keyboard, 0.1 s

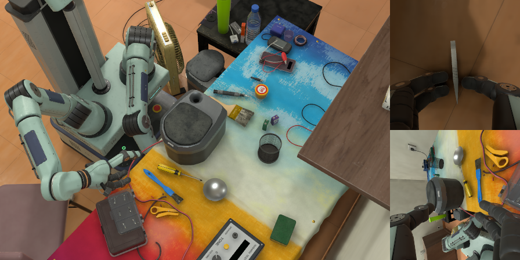R -290 1486 639, 67 57 47, -47 82 -33, 97, tips 0 -58 177, 15 64 177, -15 59 179. L -178 2338 843, 0 100 0, 98 0 -18, 25, tips 0 24 159, 15 -23 160, -15 -23 160. Camera 2341, -4 89 46, 100 4 0

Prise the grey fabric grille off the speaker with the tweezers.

R> x1 L> x4 thumb 0 -3 0 index 0 4 0 middle 0 3 0
